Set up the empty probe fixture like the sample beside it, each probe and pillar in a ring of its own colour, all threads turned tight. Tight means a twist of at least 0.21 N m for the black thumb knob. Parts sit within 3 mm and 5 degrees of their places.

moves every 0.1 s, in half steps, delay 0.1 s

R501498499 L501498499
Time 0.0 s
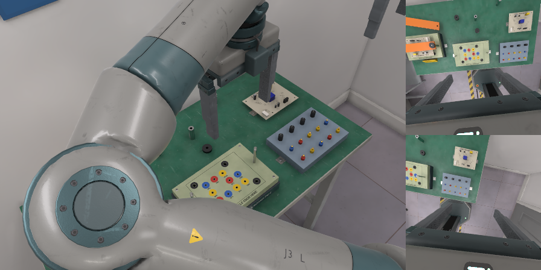C551 R603614422500600500577500564128e685563436 L510617356500600500577500564128e474563280

B501504499
B503514496
R499498496 L499500496 B505528491
B507541487
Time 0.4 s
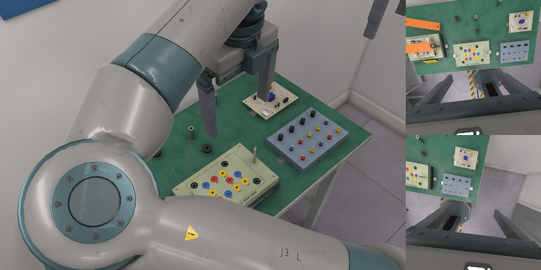C551 R602615421500600499577501563128e684563435 L509616356500600499577501563128e472563280

B510552485
B511559483
B512562482
B512560482
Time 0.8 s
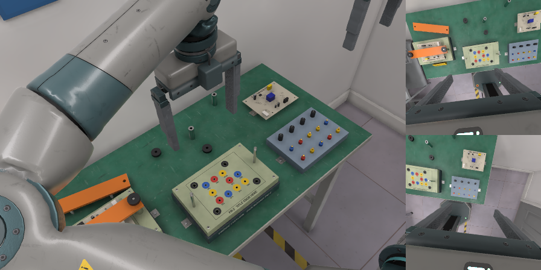C551 R586614410500600500580500560128e671563422 L490617349500600500580500560128e453563276

B511555483
B509548485
B507538489
B505525493
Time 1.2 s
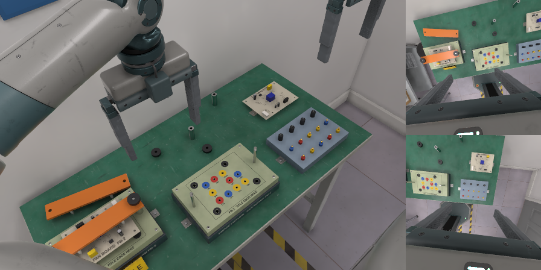C551 R572614400500600500583500556128e657563408 L473617344500600500583500556128e431563273

B502511497
hold
hold
hold
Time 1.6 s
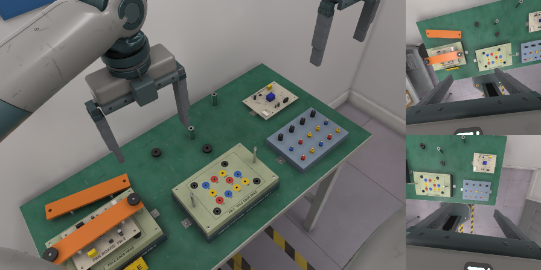C551 R569614399500600500583500555128e652564405 L470617344500600500583500555128e425562273

hold
hold
hold
hold
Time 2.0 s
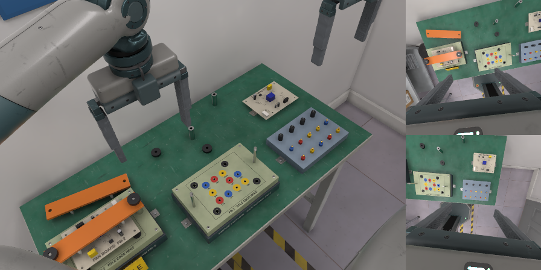C551 R569614399500600500583500555128e652563405 L470617343500600500583500555128e425563273

hold
R496522496500500500460 L477510507500500500460
R488550492500498500460 L447524519500498500460
R475590490500498500460e481530523 L405544535500496500460
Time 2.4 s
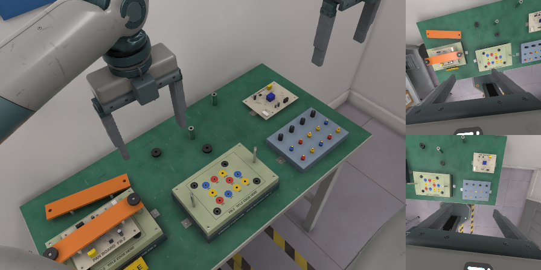C551 R569616399500600500583500555107e652564405 L468618344500600500583500555095e425563273

R468620489500496500460e473540530 L377556550500496500460
R465640486500496500460e464548535 L359566556501496501460
R465648486501494501466e460554536 L353568559501496501486
R468652486e456558538 L352568557503494503500
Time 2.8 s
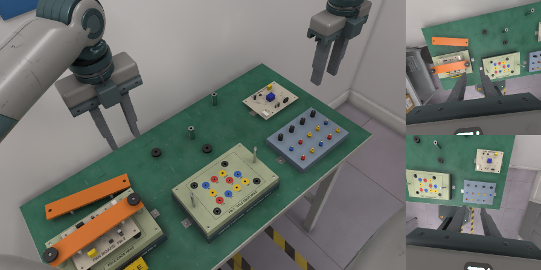C551 R564636397501600500582499557029e648569409 L449627352501600499582500557036e421571273

R468652486500496503500e453564538 L352568557
R471652486499496501500e450568537 L353566556503494503500
R472652487499496501500e445572534 L362564553
R475654488501496501500e446576533 L386552544
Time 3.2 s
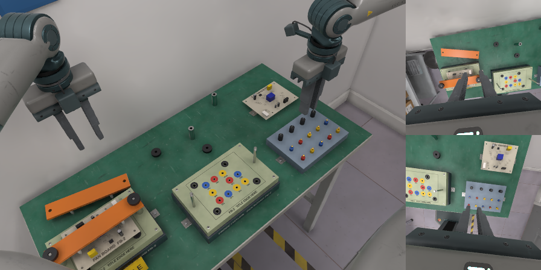C551 R558661396500600500581500559020e641579415 L425638362501600499580500559036e419579277

R478652491501496501500e446580530 L416538533501498504500
R483640491e456578526 L451520518
R490622492e461574520 L478508509
R496602496e472564514 L494500503501500501500
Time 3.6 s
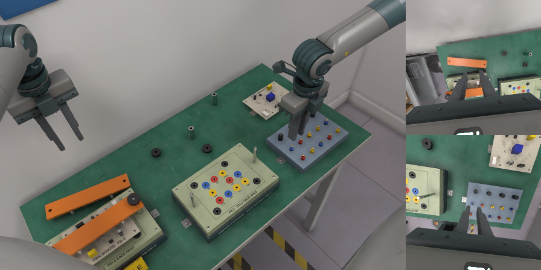C551 R555686394501600500580500560020e632591420 L411645367500600500580500560036e419584282

R499582496e483552511
R501554499 L501498499
hold
hold
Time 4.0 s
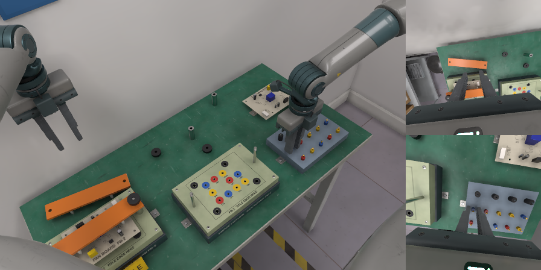C551 R554699394500600500580500561020e628600422 L411645368500600500580500560036e419585283

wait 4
L503496497
R500496497
hold
hold
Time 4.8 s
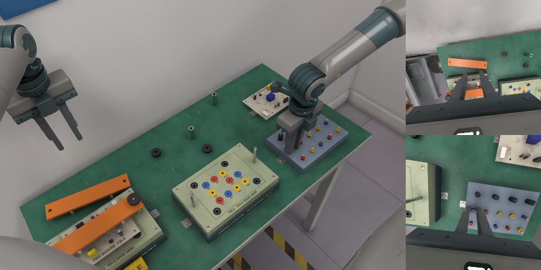C551 R554699394500600500580500560020e628601422 L411645368500600500580500560036e419585283

R501498499
hold
hold
R501498499500500500480
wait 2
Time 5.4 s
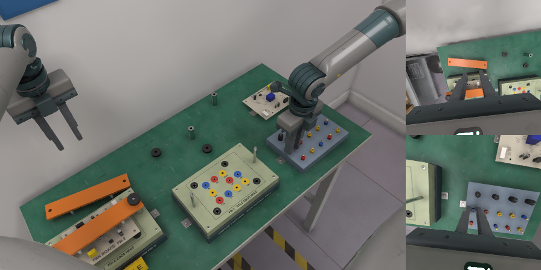C551 R554699394500600500580500561011e628601422 L411645368500600500580500560036e419585283

hold
R501484499
R503456497
R496416496
R485376489e499426487
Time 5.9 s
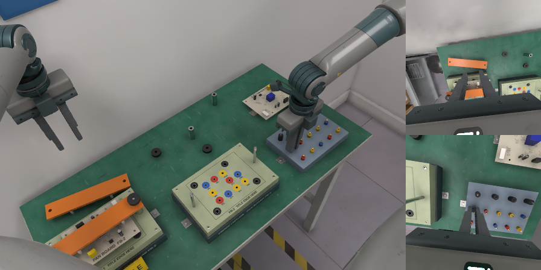C551 R554697394500600500580500561010e629600422 L411645368500600500580500560036e419585283

R460358477e471412486
R431360463e434410484
R402382446e393422484
R375412435e361436481
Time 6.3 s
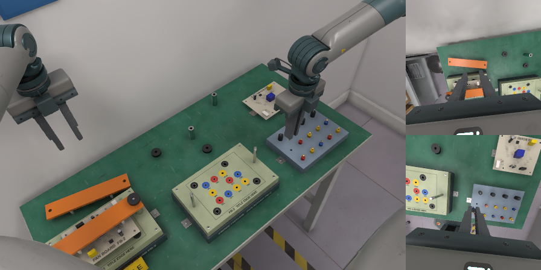C551 R549676391500600500580500560010e626587420 L411644368500600500580500560036e419584283

R362442426e340454476
R352470421e330476471
R349492421e329492464
R349514421e331508457
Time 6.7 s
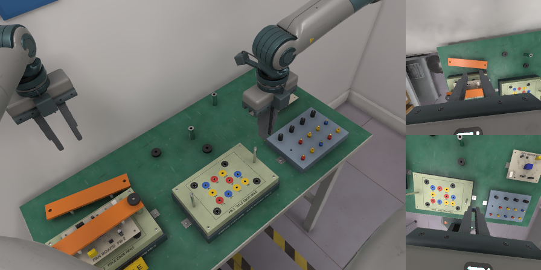C551 R527664381501600500580499560010e601577416 L411645368500600500580500560036e419585283

R351534423e337524452
R358554424e344542448
R377570436e366554452
R407582452
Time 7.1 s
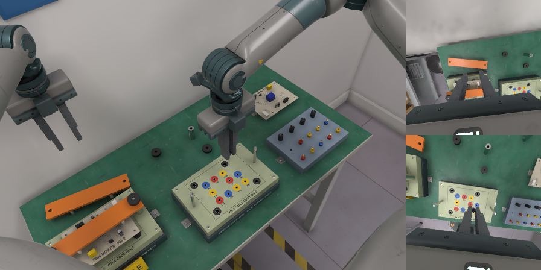C551 R502668368501600500580499560010e573579408 L411645367500600500580500560036e419584282

R442580469
R474568486
R493548495
hold
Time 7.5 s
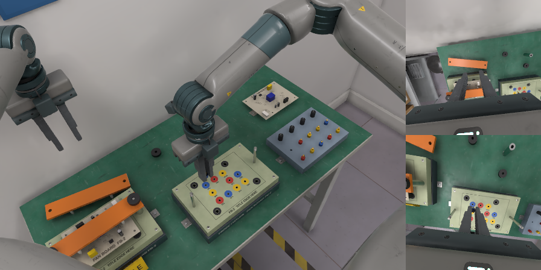C551 R490681361501600500580499560010e559588403 L410645367500600500580500560036e419584283

R501510499
hold
hold
hold
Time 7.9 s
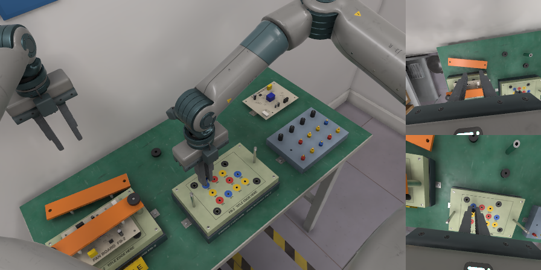C551 R489685361500600500580500561010e558590403 L411645368500600500580500560036e419584282

hold
hold
R504498502
hold
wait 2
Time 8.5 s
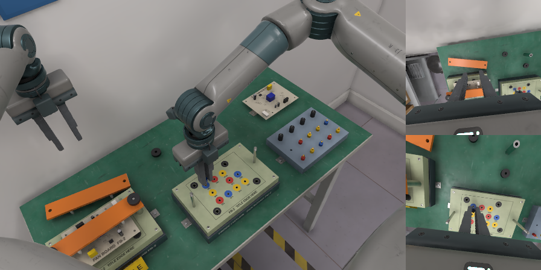C551 R489685362500600500580500561010e558590403 L411645367500600500580500560036e419584282

hold
R503502500
R501508499
R501514499
R501522499
R503528500
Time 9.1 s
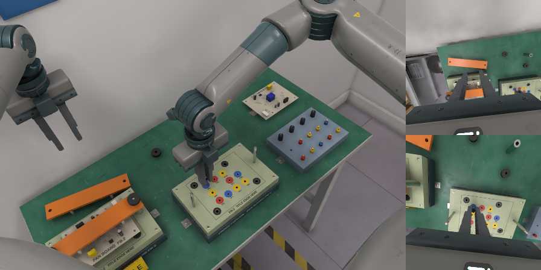C551 R489686362500600500580500561010e558591403 L411645368500600500580500560036e419585283

R504528499
R504520499
hold
hold
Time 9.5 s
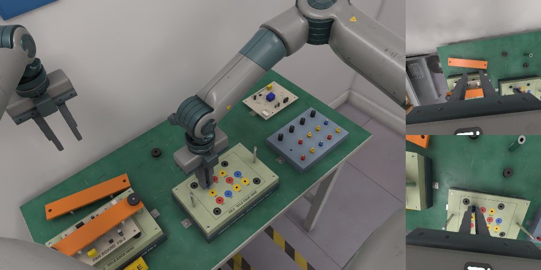C551 R489690362500600500580500561010e558594404 L411645368500600500580500560036e419584282

hold
hold
R504500499500500500510
R504498499
hold
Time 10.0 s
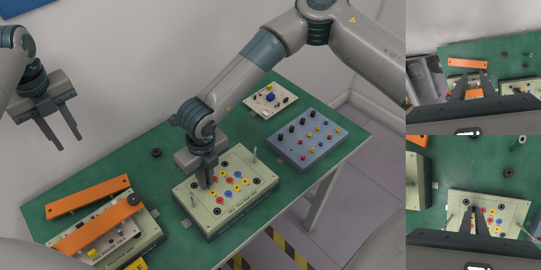C551 R489691362500600500580500561016e557594404 L411645367500600500580500560036e419584282

hold
R501486501
R503468500
R515440505
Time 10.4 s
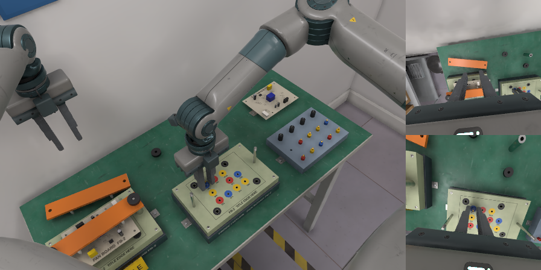C551 R489690362500600500580500561020e558594404 L411645368500600500580500560036e419584282

R542414513e546442515
R577406527e582432531
R609416539e609438542
R632438547e629458550
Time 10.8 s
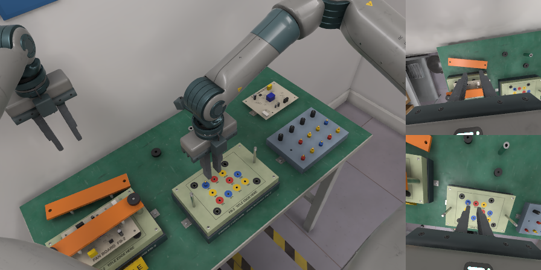C551 R496677364499600500580500560020e564586406 L410645367500600500580500560036e419584283

R645458552e644470550
R650476555e648486546
R653488555e655496542
R655502554e661508537
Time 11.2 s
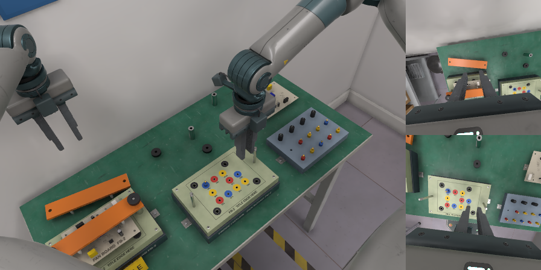C551 R519670373499600500580501560020e587579414 L411645368500600500580500560036e419584283

R653512555e666518530
R653524555e665530520
R649536553e664540513
R644552550e657552506
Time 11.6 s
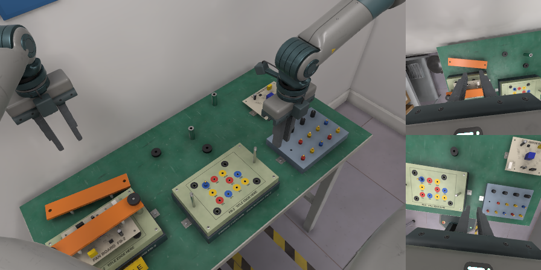C551 R544672382499600500580501561020e614581419 L411645368500600500580500560036e419585282

R635570547e644564498
R613586538e619570497
R582596528e577570498
R550596516e538564503
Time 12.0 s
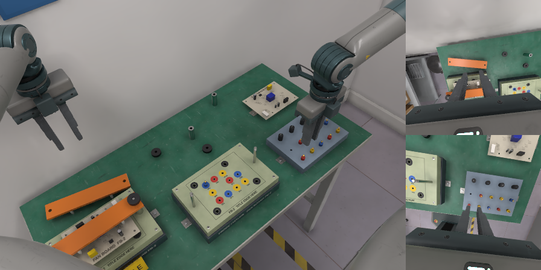C551 R565684390499600500580501561020e639590419 L411645368500600500580500560036e419585282

R524588508e507556507
R510566502e497542508
R501540499e490524507
hold
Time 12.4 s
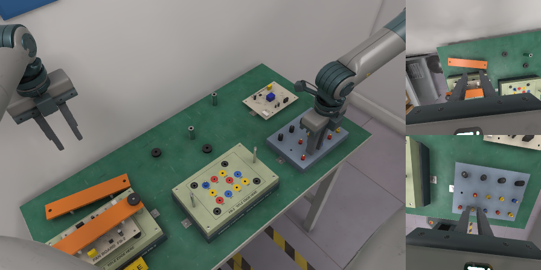C551 R569698391500600500580500561020e644600419 L411645368500600500580500560036e419585283

hold
hold
R501498499
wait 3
R499498499
hold
hold
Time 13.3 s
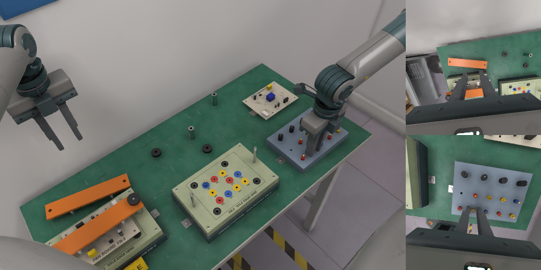C551 R569699391500600500580500561020e643601420 L411645368500600500580500560036e419585283

hold
R501498499500500500480
hold
hold
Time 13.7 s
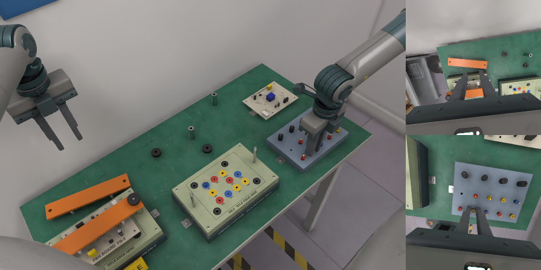C551 R569699391500600500580500561011e643601420 L411645368500600500580500560036e419585283

hold
R500494497
R500470497
R496440496
R468410483
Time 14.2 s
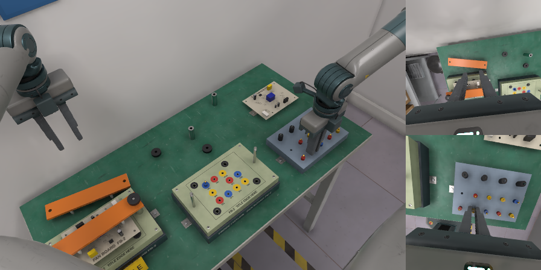C551 R569697391500600500580500561010e643600420 L411645368500600500580500560036e419585283

R435396467e429430503
R399402449e375426506
R374420436e344434504
R360440430e326446497
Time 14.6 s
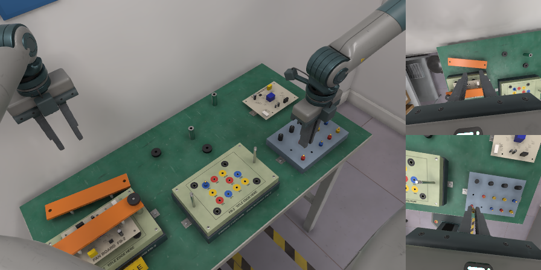C551 R558681386500600500580500560010e635590420 L411644368500600500580500560036e419584283

R353454426e324458488
R350464425e321470477
R349472424e327480468
R348482425e329492458
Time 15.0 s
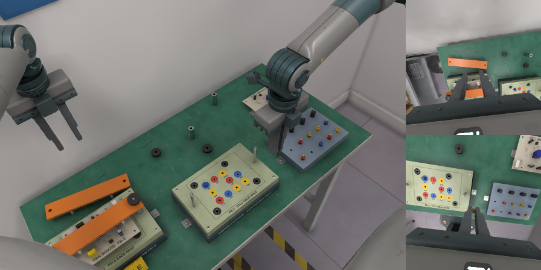C551 R534674375501600500580499560010e605582418 L411645368500600500580500560036e419585283

R348494425e337502452
R349508424e341514445
R356522428e351526441
R381540441
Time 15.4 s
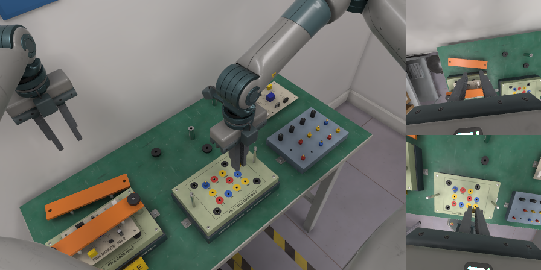C551 R508673363501600500580499560010e577580411 L411645367500600500580500560036e419584283

R413556458
R451558477
R479552492
R496532498
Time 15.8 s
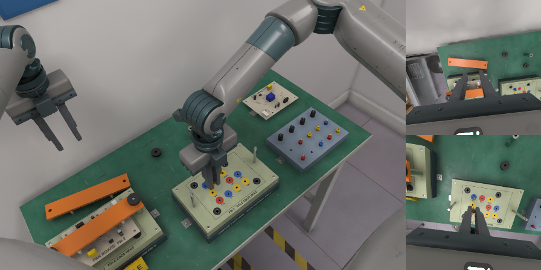C551 R494682356501600500580499561010e560587403 L410645367500600500580500560036e419584283

hold
hold
hold
hold
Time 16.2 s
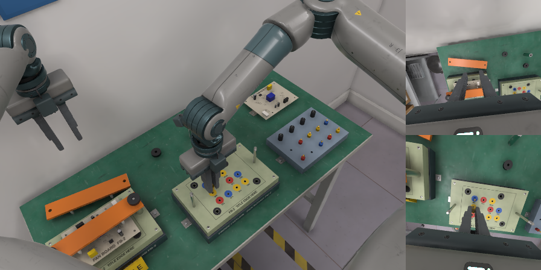C551 R493685356500600500580500560010e558590403 L411645368500600500580500560036e419584283

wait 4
R506498500
hold
hold
R503498500
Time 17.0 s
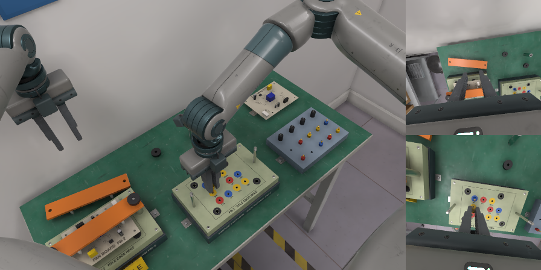C551 R494685356500600500580500561010e559590403 L411645367500600500580500560036e419584283

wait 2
R501500499
R501504499
R501510499
R501516499
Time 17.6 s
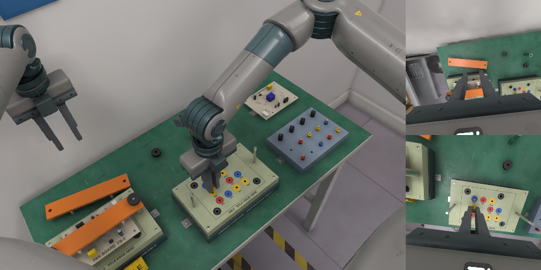C551 R494685356500600500580500560010e558590403 L411645367500600500580500560036e419584283

R501524499
R501530499
R503526500
R503518500
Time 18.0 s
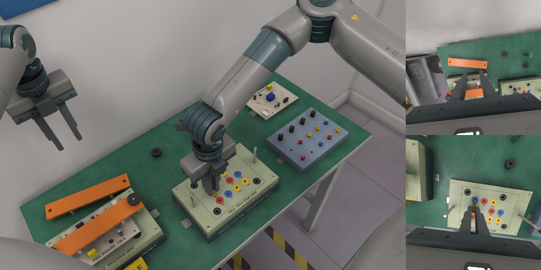C551 R493689356500600500580500561010e558592403 L411645367500600500580500560036e419584283

R503508500
hold
hold
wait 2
R504500499500500500510
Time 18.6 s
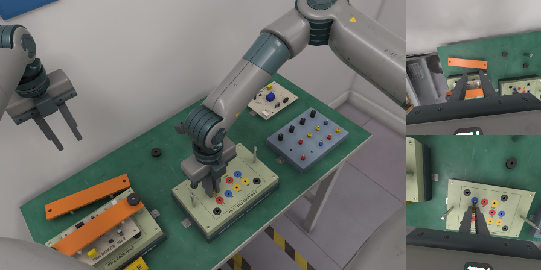C551 R493691356500600500580500560010e557594404 L411645367500600500580500560036e419584283

R504498499
hold
hold
R501486499
R501468499
